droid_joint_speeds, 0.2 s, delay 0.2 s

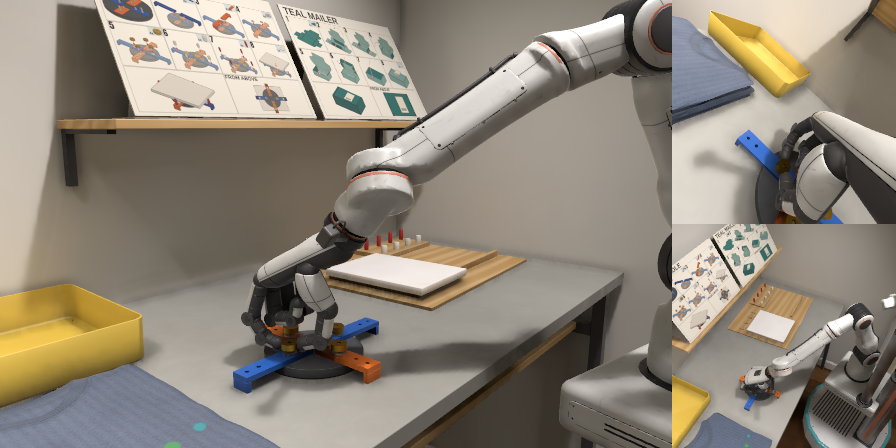R joints -61 18 106 -51 37 58, 414 524 26, 0 0 -100, 90 43 0, 6, tips 17 46 154, 31 85 157, 9 63 98, -14 59 88, -30 57 79. Torso joints 368. Base. Camera -263 913 358, 81 -56 -18, -57 -82 0

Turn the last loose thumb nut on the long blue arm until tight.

[0.00, 0.00, 0.00, 0.00, 0.00, 0.00, 0.96, -0.007, -0.036, 0.006, -0.007, 0.029, 0.009, 0.000, 0.000, 0.000, 0.000, 0.000, 0.000, 0.000, 0.000, 0.000, 0.000, 0.000, 0.000, 0.00]
